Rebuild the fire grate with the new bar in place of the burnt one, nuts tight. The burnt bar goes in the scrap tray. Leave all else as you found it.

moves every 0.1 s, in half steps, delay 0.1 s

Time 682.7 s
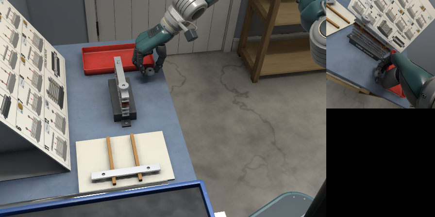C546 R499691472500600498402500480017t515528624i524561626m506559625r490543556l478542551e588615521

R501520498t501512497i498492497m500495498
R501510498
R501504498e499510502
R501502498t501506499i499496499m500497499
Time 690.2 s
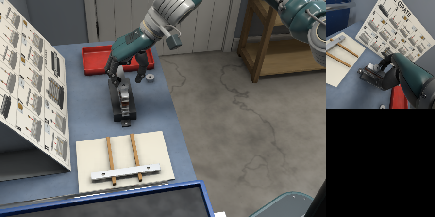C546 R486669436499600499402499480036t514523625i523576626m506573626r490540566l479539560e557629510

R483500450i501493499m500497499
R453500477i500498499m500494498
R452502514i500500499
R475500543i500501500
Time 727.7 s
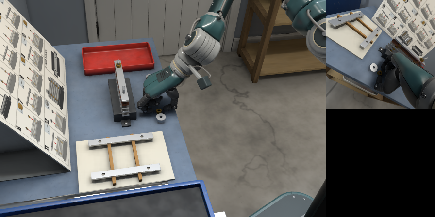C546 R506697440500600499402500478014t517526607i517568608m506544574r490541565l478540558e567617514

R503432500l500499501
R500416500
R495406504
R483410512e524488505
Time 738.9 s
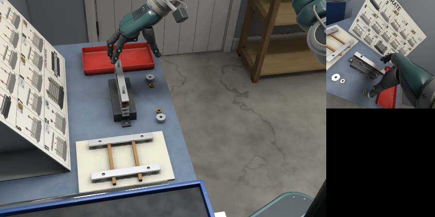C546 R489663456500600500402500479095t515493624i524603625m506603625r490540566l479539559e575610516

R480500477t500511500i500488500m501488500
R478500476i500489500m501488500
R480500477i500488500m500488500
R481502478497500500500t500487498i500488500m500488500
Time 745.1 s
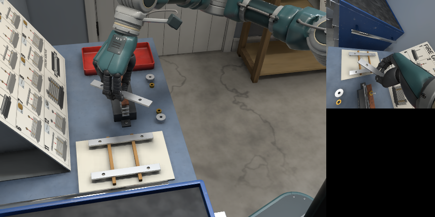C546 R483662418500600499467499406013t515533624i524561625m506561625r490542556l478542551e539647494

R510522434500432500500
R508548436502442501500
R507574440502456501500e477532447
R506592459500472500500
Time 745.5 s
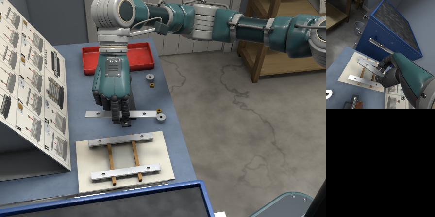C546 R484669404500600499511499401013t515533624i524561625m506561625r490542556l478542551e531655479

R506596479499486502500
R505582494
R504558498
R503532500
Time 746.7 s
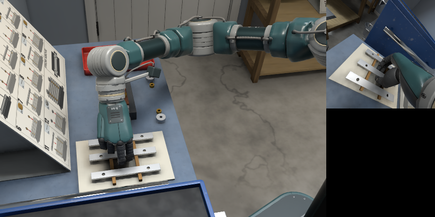C546 R485691400499600499521499402018t515531624i524563625m506563626r490541556l478542551e533662479

Rt500497500m500504500
Ri500501500m500503500
Rt500498500i500501500r500500503l501498502
Rr500499504l501498503
Rt500499500l500498506
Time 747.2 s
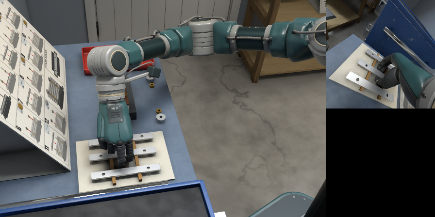C546 R485691400499600499521499402023t515528624i524566625m506566626r490541558l478541552e533662479

Rr500499506l500499505
hold
Rr500500504
Rl501500502
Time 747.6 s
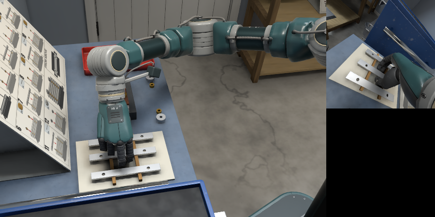C546 R485691400499600499521499402024t515527624i524566625m506566626r490540564l478539558e533662479

R503494500r500500502
R503470500r500500501
R502438501
R501406508
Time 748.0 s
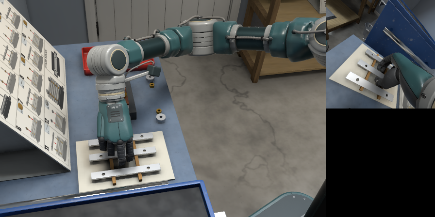C546 R485687400499600499521499402024t515527624i524566625m506566626r490540566l479539559e532660478

R502392521
R499402547501500498500
R498424572
R499454574
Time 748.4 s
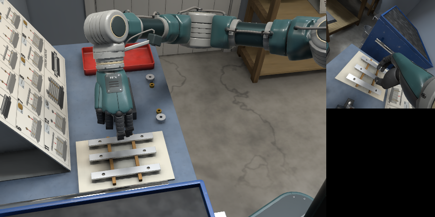C546 R484668407500600499521499402024t515527624i524566625m506566626r490540566l479539560e531653480

R500478560
R501494531
hold
hold
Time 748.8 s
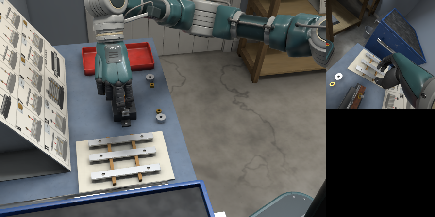C546 R484663418500600499520499402024t515527624i524566625m506566626r490540566l479539560e533651485

hold
hold
Rt500499500i500503501m500500499
R503498500t500491502i499512503m499492494
Rt500477502i497526502m499479476
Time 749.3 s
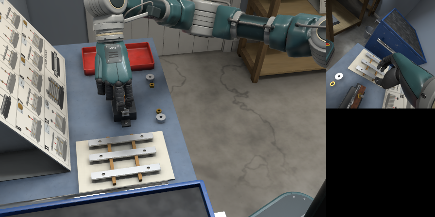C546 R484663418500600499521499402025t515527624i524568626m506566625r490540566l479539560e533651484

Rt500467500i495533499m500478460
Rt500469497i494527496m501486459
Ri494515496m501497477
Rm500499490
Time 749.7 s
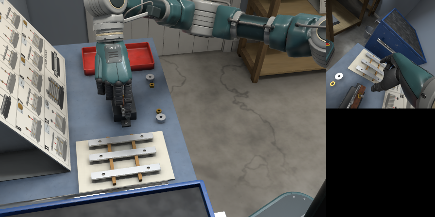C546 R484663418500600499521499402064t515493625i518602625m506543582r490540566l479539560e533651484

Rm500500495
hold
R504498505500510500500m500501497
R502496517502528501500
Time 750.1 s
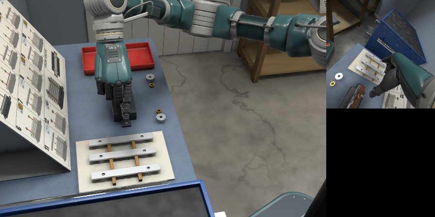C546 R484663418500600499520499402071t515488623i516604624m506543575r490540566l479539560e534651485

R501496526502544501500t500505501i499494501e535476554
R502496527500554500500t500511501i499489501
R503496522500558500500t500513501i499488501
R503498520500558500500t500512498i500492499
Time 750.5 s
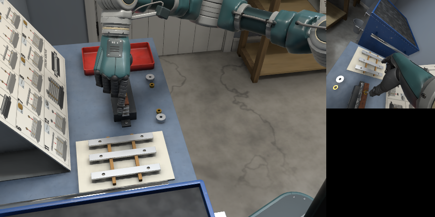C546 R484663423500600500487500401059t515495624i515595626m506543574r490540566l479539560e542645497

R501498518499556502500t500511493i500492491
R501498518499556502500t501512485i501490485
R501496518500556500500t501511484i501489483
R502498517500556500500t501510488i502490489
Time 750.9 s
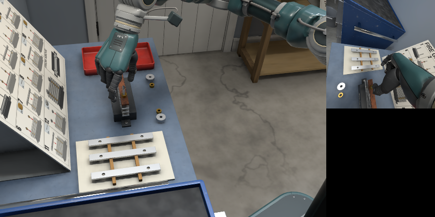C546 R483663427500600500449500414036t516511614i515581615m506543574r490540566l479539560e550635505

R502498517500556500500t501512495i501490496
R501498518500556500500t501510498i501491499
R501498518500556500500t500504500i500495500
R502502521500556500500i500497500
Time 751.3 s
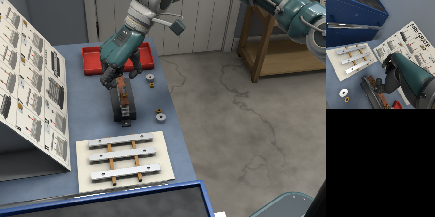C546 R483663430500600499419500441018t517524606i517570608m506543574r490540566l479539560e554629508

R503506522500554500500
R503512522500550500500t500501500
R501520518502536501500t500500499i500498500
R501530508502518501500t501503499i501495499m500500499r500500499l500500499
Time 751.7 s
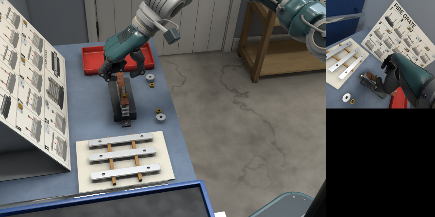C546 R483665435500600499403500475017t516524607i517568608m506543574r490540566l479539560e555627509

R502534501t501500500i500499500m500500501r500501500l500500501
R503536500t501504499i501497498m500500499r500500499l500500499
R503534500t500501500i499502500m500500501r500500501l500500501
R504530498i500502500
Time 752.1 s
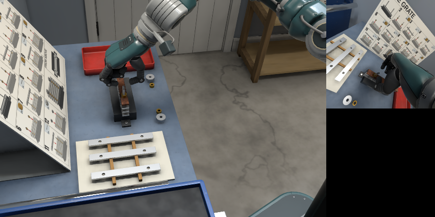C546 R483673436500600499402500479013t517526606i518565607m506543574r490540566l479539559e556627509

R504520498t500500501
R503510500
hold
hold
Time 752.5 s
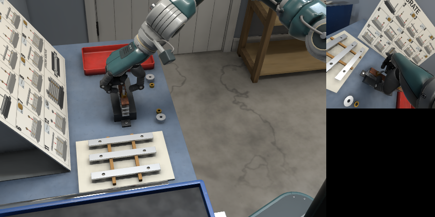C546 R483676436500600499402500479014t517527606i518568607m506543574r490540566l478539560e556626509

hold
R503506500
R503514500
R504518498
R502514497
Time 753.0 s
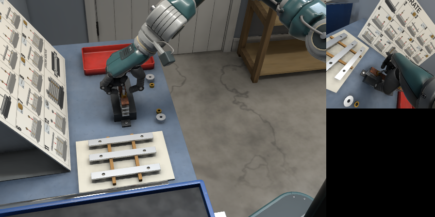C546 R483678436500600499402500479014t517527606i518568607m506543574r490540566l478539560e556626509

hold
hold
R503498500
Rt500505500i500495500
hold
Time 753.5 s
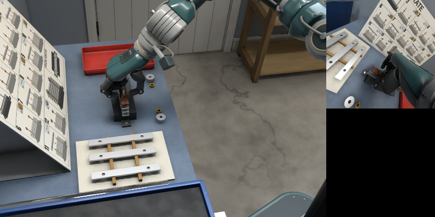C546 R483680436500600499402500479014t517527606i518568607m506543574r490540566l478539560e556627509

hold
Ri500495500
Rt500501500
Rt500501500i500495500
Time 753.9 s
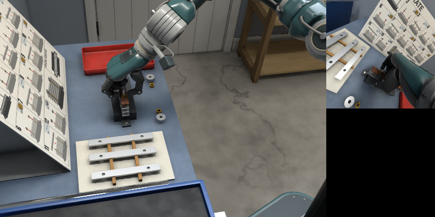C546 R483680436500600499402500479006t517532607i518562608m506543574r490540566l478539560e556627509

Rt500502500i500495500
Rt500503500i501495500
Rt500502500i500500499
Rt501501499i501497498m500500499r500500499l500500499
Rt501504497i501495497m500500497r500500497l501500497
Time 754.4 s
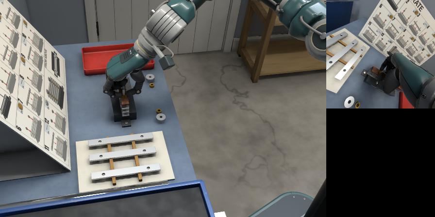C546 R483680436500600499402500479003t517533607i518559608m506543574r490540566l478539560e556627509

Rt501506496i501492496
Rm500500497r500500497
Rm500500497r500500497l501501497
Rt500506498m500500497
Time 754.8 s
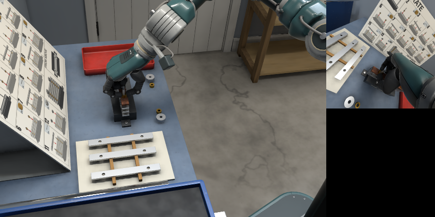C546 R483680436500600499402500479002t518534605i518558608m506543571r490540563l479539557e556627509

R503486500m500500497r500500497
R503462500m500500497r500500497l500500498
R503442500t500503499i501494498m500500497l500500498
R503434500t500501499i501496498m500500497r500501497l500500498
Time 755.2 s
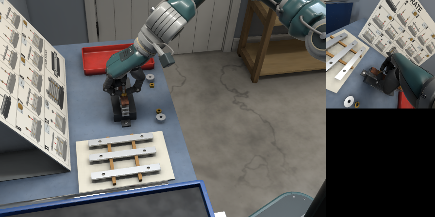C546 R483675436500600499402500479001t518534606i518559608m506543567r490540560l479540554e556626509

R515442504m500501498r500501499l500501499e508494503
R535458514m500501500r500502499e532468517
R558478526t500502499e562430524
R577492538e588410526
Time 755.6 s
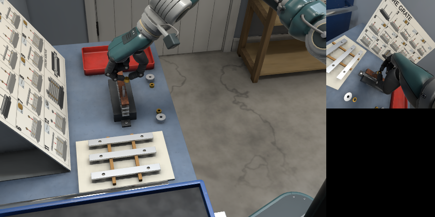C546 R487665438500600499402500479002t518534606i519558608m506544565r490541558l479541553e562620512

R579518538e593424526
R567546534498500499500
R546574522i500497499
R528590513
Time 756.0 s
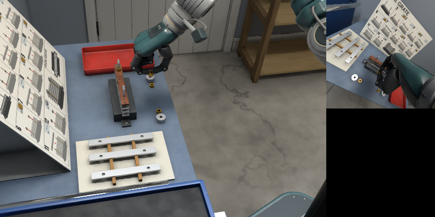C546 R502671446500600499402500479002t518534606i519557608m506544565r490542558l479541553e577608516

R514594505r499500501
R506590499l500500501
R504576498
R501560498
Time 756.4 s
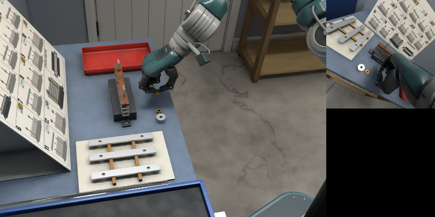C546 R504690446501600498402501479002t518534606i518557608m506544565r490542559l478541553e573612515

R501538498
R503522500
R503510500
R501506498
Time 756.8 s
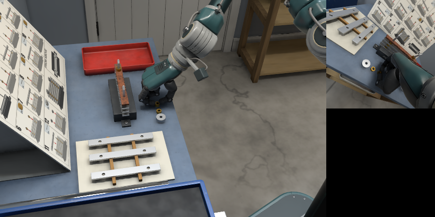C546 R505698446501600498402500479002t518534606i518558608m506544565r490542559l478541553e570614515

Rt500501500i500498499
Rt500500501i500499500
Rt500498501i500501500
Rt500497501i500502500
Rt500497500i500503499
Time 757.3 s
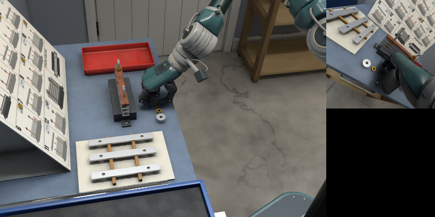C546 R504698446501600498402500479003t518533606i518558608m506544565r490542559l478541553e570614515

R502500501t500497500i499503500
Rt500493501i499508500m500499503r500500502l500500502
Rt500495500i499507500m500499505r501498503l500500503
Rm500500506r500498504
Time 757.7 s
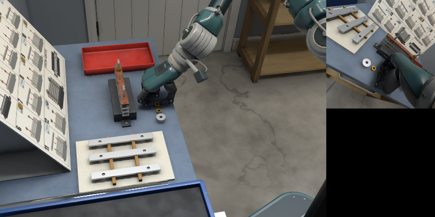C546 R504699447501600498402500479011t518528607i518564608m506544567r490542560l478541554e570614515

Rm500500505r500499504
Rm500500504l500500502
Rr500500502
Rr500500502
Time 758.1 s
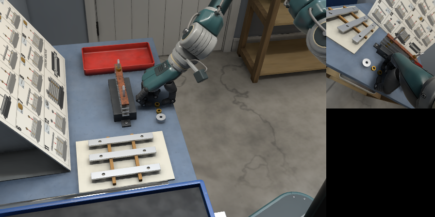C546 R504698447501600498402500479015t518526606i517568608m506543574r490540565l478541558e570614515

Rl501499501
hold
R501488498
R502470497l500499501
R502448497
R501430498
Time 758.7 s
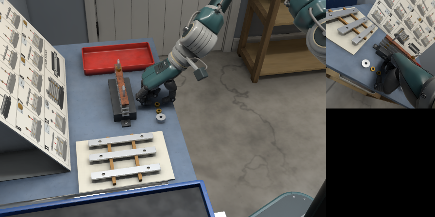C546 R504695446501600499402500479015t518526606i517568608m506543574r490540566l478539559e572612515

R497412500
R492398504l501500500e534478505
R474402515e523486503
R447424530
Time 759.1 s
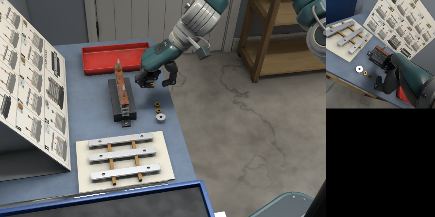C546 R503676447500600499402500479015t518526606i517568608m506543574r490540566l479539559e578607516

R423454542
R408480548
R411502548
R428516538
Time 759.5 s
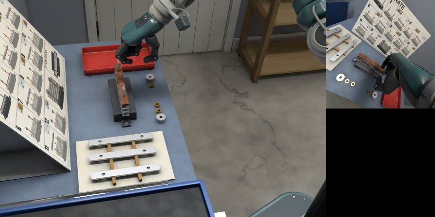C546 R486668456501600499402501479015t518526606i517568608m506543574r490540566l479539559e572611515

R455524526
R482530511
R499530502
R504528498
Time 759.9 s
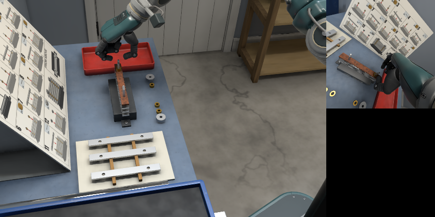C546 R477673461501600499402501479015t518526606i517568608m506543574r490540566l479539559e569614514

R503518500500500503500
R503508500
hold
hold
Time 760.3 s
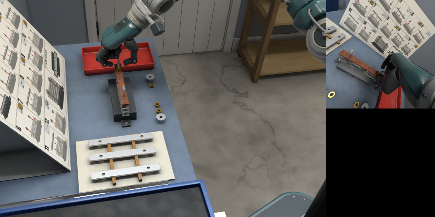C546 R478677461500600499402500479015t518526606i517568608m506543574r490540566l479539559e569614514

hold
R501506498
R502516497
R504518498
R503514500
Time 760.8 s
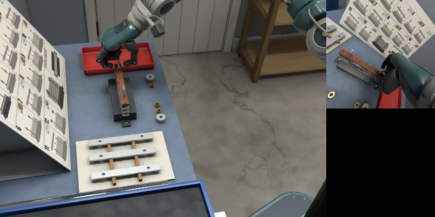C546 R478679461500600499402500479015t518526606i517568608m506543574r490540566l479539559e568614514

hold
hold
hold
Rt500505500i501495500
hold
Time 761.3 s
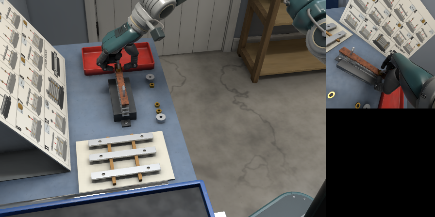C546 R478680461500600499402500479014t518526606i517568608m506543574r490540566l479539559e568614514

Ri501495500
Ri500495500
Rt500501500i500495500
Rt500502500i500495500
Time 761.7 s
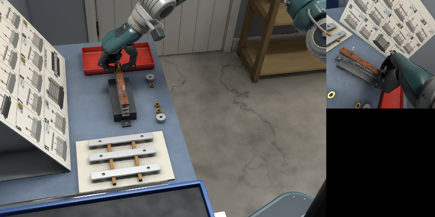C546 R478680461500600499402500479006t518531606i518561608m506543574r490540566l479539559e568614514

Rt500503500i501495500
Rt500504500i500500499
Rt500499500i500499499
Rt500502499i500496498m500500499r500500499l500500499
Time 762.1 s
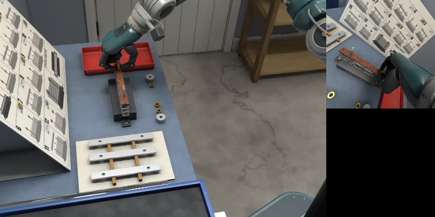C546 R478680461500600499402500479003t518533607i518559608m506543574r490540566l479539559e568614514

Rt500504497i501493497m500500497r500500497l500500497
Rt501506497i502492496
R504500498m500500497r500500497
Rt501506498i502492497m500500497r500500497l501501498
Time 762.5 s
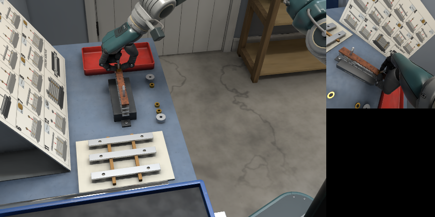C546 R477680461500600499402500479002t518534605i519558608m506543571r490540563l479539557e568614514

Ri501492496m500500497l501501498
Rm500500497r500500497l501501498
Rm500500497r500500497l500500498
hold
